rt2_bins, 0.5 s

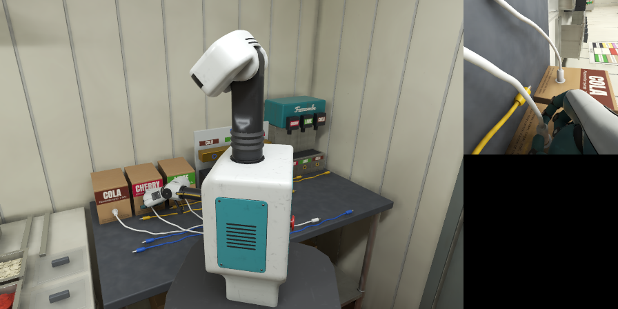R 532 -572 43, 49 -58 -65, 77 64 0, 3, tips 20 34 105, 20 60 108, 6 45 63, -10 43 55, -22 42 50. Base. Camera -85 541 753, 19 -92 -35, -98 -20 0

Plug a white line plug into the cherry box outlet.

0 128 129 127 128 128 128 255 128 128 128 128 127 127 128 128 128 128 128 128 128 128 128 128 128 128
